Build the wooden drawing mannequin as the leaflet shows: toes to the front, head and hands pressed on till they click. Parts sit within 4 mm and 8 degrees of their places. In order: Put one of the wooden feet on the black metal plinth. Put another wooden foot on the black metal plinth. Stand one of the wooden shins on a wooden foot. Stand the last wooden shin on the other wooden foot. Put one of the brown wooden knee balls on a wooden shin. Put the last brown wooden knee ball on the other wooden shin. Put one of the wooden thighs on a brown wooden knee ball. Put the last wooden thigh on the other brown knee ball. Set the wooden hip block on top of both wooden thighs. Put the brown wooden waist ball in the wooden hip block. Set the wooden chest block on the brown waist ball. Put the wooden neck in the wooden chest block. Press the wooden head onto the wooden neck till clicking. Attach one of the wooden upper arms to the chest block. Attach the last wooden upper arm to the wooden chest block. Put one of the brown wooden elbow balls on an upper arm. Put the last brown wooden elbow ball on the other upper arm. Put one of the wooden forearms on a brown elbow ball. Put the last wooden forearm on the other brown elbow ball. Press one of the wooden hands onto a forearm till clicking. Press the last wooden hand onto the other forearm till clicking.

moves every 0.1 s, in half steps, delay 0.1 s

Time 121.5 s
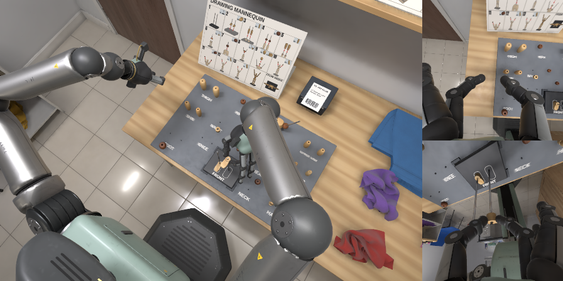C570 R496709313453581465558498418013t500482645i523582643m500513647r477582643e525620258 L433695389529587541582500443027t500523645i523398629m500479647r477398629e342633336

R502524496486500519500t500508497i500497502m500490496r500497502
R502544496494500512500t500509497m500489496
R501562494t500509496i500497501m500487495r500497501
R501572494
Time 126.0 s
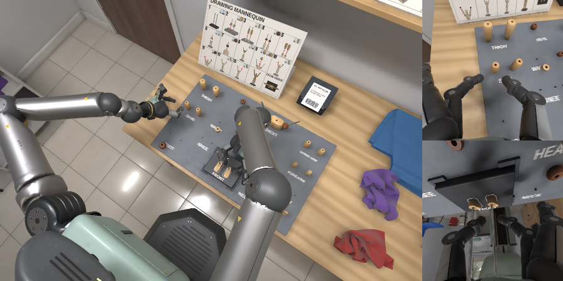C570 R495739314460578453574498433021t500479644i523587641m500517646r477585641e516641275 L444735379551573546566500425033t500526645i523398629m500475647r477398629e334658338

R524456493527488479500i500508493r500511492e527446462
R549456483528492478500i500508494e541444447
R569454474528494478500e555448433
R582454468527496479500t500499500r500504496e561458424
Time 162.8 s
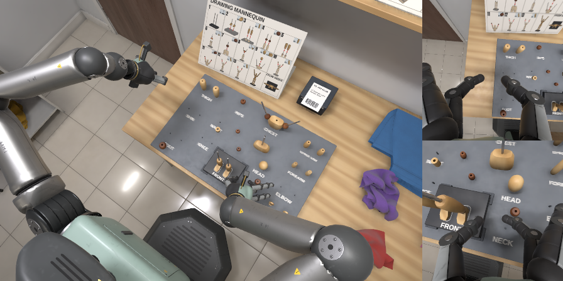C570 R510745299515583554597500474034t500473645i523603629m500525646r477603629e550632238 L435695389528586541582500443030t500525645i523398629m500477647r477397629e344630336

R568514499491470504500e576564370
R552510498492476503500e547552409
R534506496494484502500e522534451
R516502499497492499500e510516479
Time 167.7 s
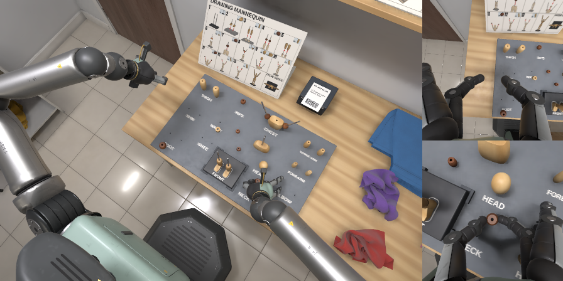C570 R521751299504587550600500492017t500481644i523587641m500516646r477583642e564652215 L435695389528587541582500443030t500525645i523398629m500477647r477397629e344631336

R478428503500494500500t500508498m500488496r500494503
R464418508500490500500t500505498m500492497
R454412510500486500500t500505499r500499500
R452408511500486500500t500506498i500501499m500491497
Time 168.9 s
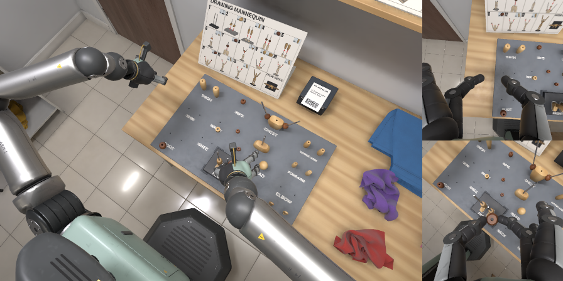C570 R496700305492587549599499517018t500480645i523583643m500516646r477579644e552621218 L435695389528586541582500443030t500525645i523398629m500477647r477397629e344630336

R493506500501498502500i500497501r500501500
hold
hold
hold
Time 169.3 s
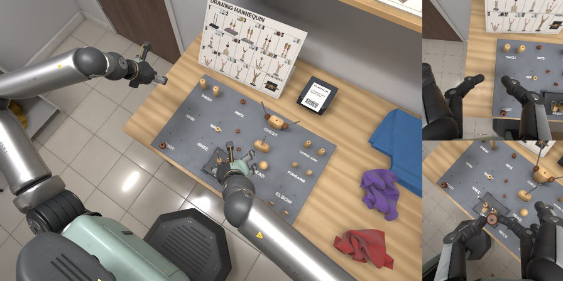C570 R495701306491587549598500518018t500480645i523580644m500516646r477580644e552621218 L435695389528587541582500443030t500525645i523398629m500477647r477397629e344630336

R499498506
R499500516
R498502521501500497500
R498504521
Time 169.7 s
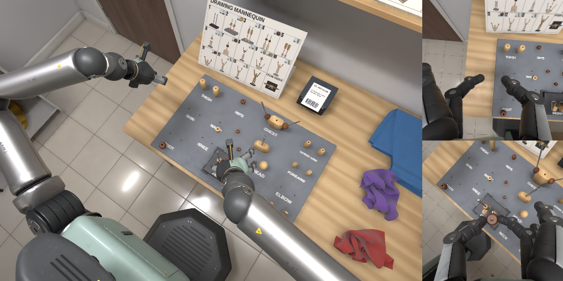C570 R495701309492587549598499518018t500480645i523580644m500516646r477580644e551621221 L435695389528586541582500443030t500525645i523398629m500477647r477397629e344630336

R496508512
R498510504
R500512500
R501514497
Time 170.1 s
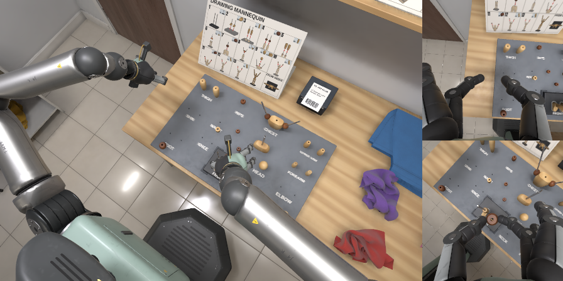C570 R494703311492587549598499517018t500480645i523580644m500516646r477580644e551622225 L435695389528586541582500443030t500525645i523398629m500477647r477397629e344630336

R501524497
R501534497
R501550497
R501564497
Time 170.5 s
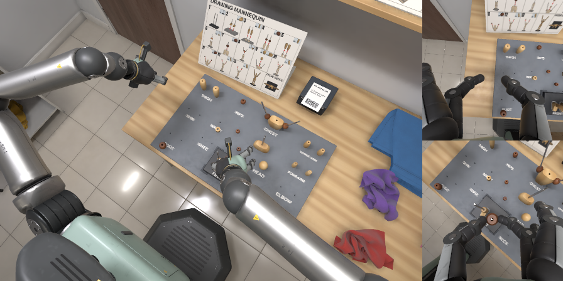C570 R494711311492587549598499518018t500480645i523580644m500516646r477580644e552626227 L435695389528586541582500443030t500525645i523398629m500477647r477397629e344630336

R502572496e509534523
R502568496
R502556496t500506498
R502544496t500508497m500490496r500499500
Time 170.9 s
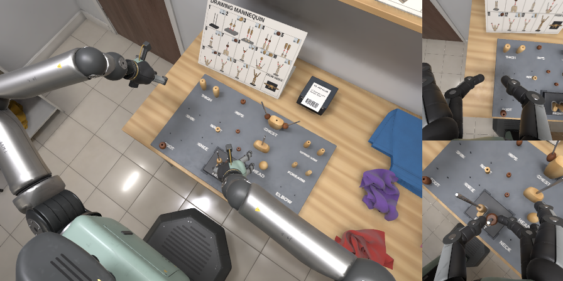C570 R494726311492587549598499518018t500480645i523580644m500516646r477580644e554634232 L435695389528586541582500443030t500525645i523398629m500477647r477397629e344630336

R501530497i500499501
R501518497t500509497m500488495r500499500
R501508497t500510497i500498501m500487495r500499500
hold
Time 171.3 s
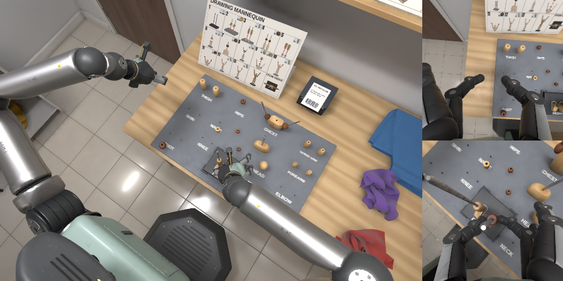C570 R494730311492587549598499518018t500480644i523579645m500516646r477579645e554637234 L435695389528586541582500443030t500525645i523398629m500477647r477397629e344630336

Rt500508498m500490497
Rt500506498i500499500m500492497r500499501
Rt500504499i500501500m500495498r500500501 Lt500501500m500499500
Rt500501499i500501500m500498499r500500501 L508504497500502500500t500502500m500498500
Rt500500499m500499500r500500499 L519510496500504500500
Rt500499500i500499500m500500499r500500499 L535520498500506500500
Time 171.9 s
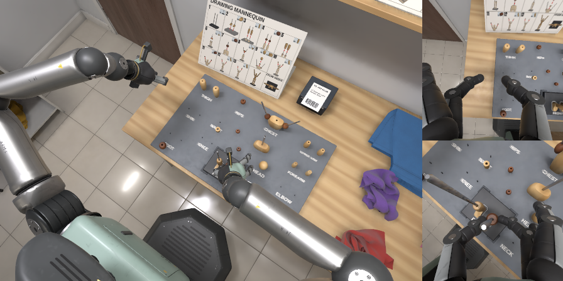C570 R494730311492587549598499518020t500480644i523579645m500517646r477578645e554637234 L437696389529587541582500442033t500526645i523398629m500476647r477397629e345630337

Rm500501500 L550532499500510500500
Rt500499500 L568542499502514499500e552518530
R502498496t500497500i500502499m500504500r500502499 L578550500502516499500e562522533
R503492491t500496500 L581552498500516500500e569516530
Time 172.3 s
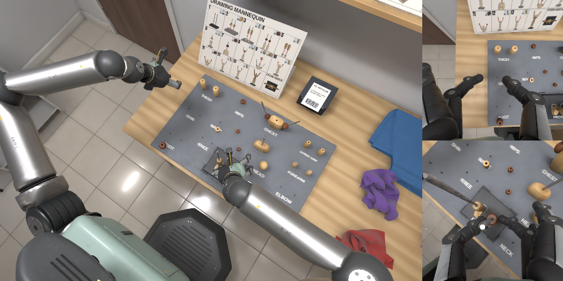C570 R495731311492587549598499518023t500478645i523578645m500518646r477578644e554637233 L451706389533587538576500435034t500527645i523398629m500475647r477397629e356633342

R502484482t500496500 L584550498500518500500
R507472468t500498500i500506497m500503500r500506497 L587546499502516499500
R516462460500504500500i500513493r500514492 L588542497502516499500
R540460463500510500500i500514492r500514492 L591538498502516499500
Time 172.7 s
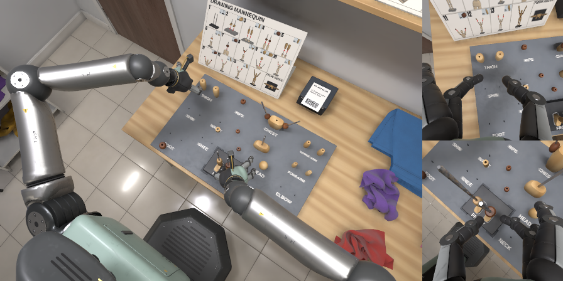C570 R496726306492587549598499517029t500475645i523581643m500522646r477582643e556635229 L467715389536587534568500427034t500527645i523398629m500475647r477397629e368635346

R566464469500518500500i500513491r500516490 L592538500502516499500
R583468476500522500500i500512491r500511492e515496424 L592534500500516500500
R590468479500524500500i500509493e512498426 L592532500500514500500
R593466480500526500500r500504496e510504430 L592534500502514499500
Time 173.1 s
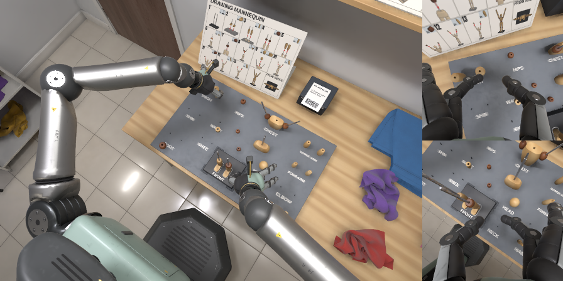C570 R514718300500586550600499501030t500475645i523599632m500523646r477599632e560633210 L491725389540587528557500418034t500527645i523398629m500475647r477397629e392641349

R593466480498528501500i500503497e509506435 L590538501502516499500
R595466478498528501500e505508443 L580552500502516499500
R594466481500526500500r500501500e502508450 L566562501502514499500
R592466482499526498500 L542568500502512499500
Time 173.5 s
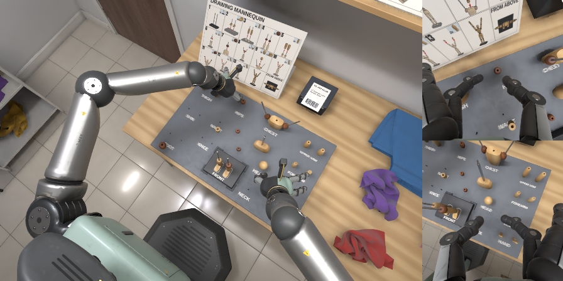C570 R535711296509587549598500481030t500475645i523602629m500523646r477602629e561635196 L509736389543587524547500412034t500527645i523398629m500475647r477397629e410649347

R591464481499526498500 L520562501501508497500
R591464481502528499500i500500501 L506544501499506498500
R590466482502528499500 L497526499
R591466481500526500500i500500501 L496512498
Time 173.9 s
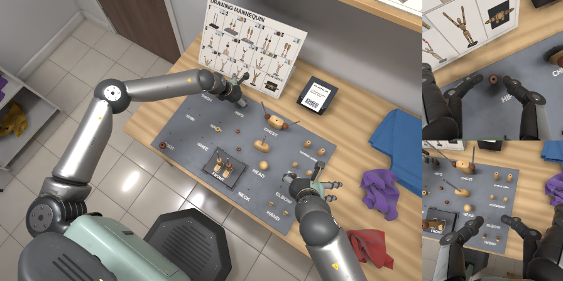C570 R556704292519586546592500461030t500475645i523603629m500523646r477602630e561637188 L513746390545587521543500410034t500527645i523398629m500475647r477397629e414656346

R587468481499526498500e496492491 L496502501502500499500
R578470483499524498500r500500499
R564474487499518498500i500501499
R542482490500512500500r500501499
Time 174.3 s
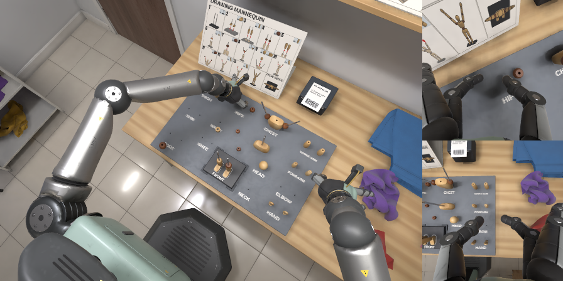C570 R574698289526587542585500447030t500475645i523601631m500523646r477600631e560637185 L512747390545586522543500410034t500527645i523398629m500475647r477397629e413657346

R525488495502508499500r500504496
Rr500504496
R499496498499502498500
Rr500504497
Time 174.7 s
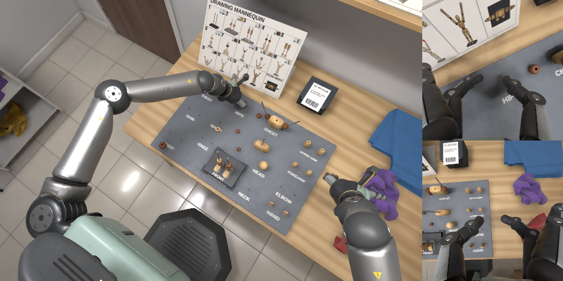C570 R578696288528587541582500443030t500475645i523601631m500523646r477600632e560636185 L512747390545586522543500410034t500527645i523398629m500475647r477397629e413657346

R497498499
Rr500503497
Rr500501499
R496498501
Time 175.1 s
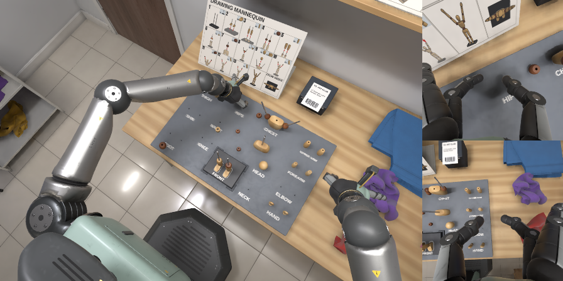C570 R578696288528587541582500443030t500475645i523601631m500523646r477603629e560636185 L512747390545586522543500410034t500527645i523398629m500475647r477397629e413657346

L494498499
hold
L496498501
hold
